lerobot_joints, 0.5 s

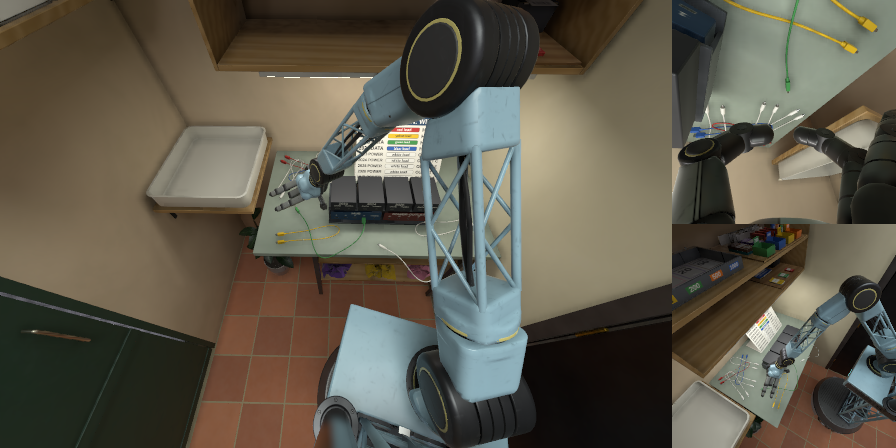R joints -26 39 19 113 -11 1 -84, 582 528 156, 25 46 -85, -70 69 16, 24, tips 0 -25 158, 30 124 157, 0 22 160, -30 125 157. Torso joints 597. Base. Camera 7 224 895, 53 16 -83, 28 -96 0
{"j1.pos": -26.4, "j2.pos": 38.6, "j3.pos": 19.0, "j4.pos": 112.8, "j5.pos": -10.6, "j6.pos": 0.6, "j7.pos": -84.0, "grip.pos": 16, "thumb_x.pos": 0.0, "thumb_y.pos": -24.9, "thumb_z.pos": 157.8, "index_x.pos": 30.3, "index_y.pos": 124.3, "index_z.pos": 157.4, "middle_x.pos": 0.0, "middle_y.pos": 22.0, "middle_z.pos": 160.1, "ring_x.pos": -30.3, "ring_y.pos": 124.9, "ring_z.pos": 156.8, "t1.pos": 596.8, "forward.pos": 0.0, "left.pos": 0.0, "turn_left.pos": 0.0}

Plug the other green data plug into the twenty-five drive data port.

{"j1.pos": -25.4, "j2.pos": 49.8, "j3.pos": 21.7, "j4.pos": 109.8, "j5.pos": -9.5, "j6.pos": -7.7, "j7.pos": -92.9, "grip.pos": 16, "thumb_x.pos": 0.0, "thumb_y.pos": -24.6, "thumb_z.pos": 157.8, "index_x.pos": 30.3, "index_y.pos": 125.9, "index_z.pos": 156.1, "middle_x.pos": 0.0, "middle_y.pos": 21.6, "middle_z.pos": 159.5, "ring_x.pos": -30.3, "ring_y.pos": 124.8, "ring_z.pos": 157.7, "t1.pos": 597.5, "forward.pos": -0.1, "left.pos": 0.0, "turn_left.pos": 0.0}
